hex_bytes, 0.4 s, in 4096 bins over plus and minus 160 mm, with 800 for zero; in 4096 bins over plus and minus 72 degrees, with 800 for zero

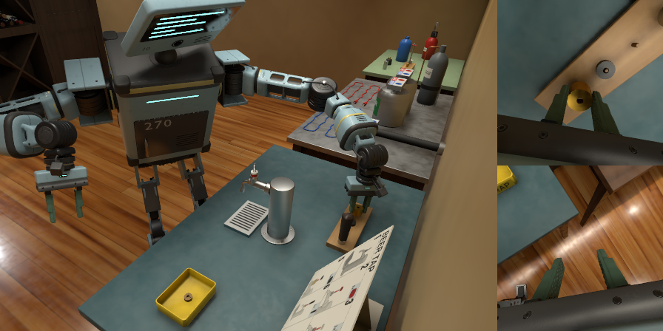R -456 580 651, 6 91 -41, -79 -21 -58, 50. L 390 723 870, 0 100 0, -100 0 -3, 33. Base. Camera 1533, 1 54 84, 100 -2 0

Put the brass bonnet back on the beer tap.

8008008008008008008A77FE98540E8017FE5CFD00800800800
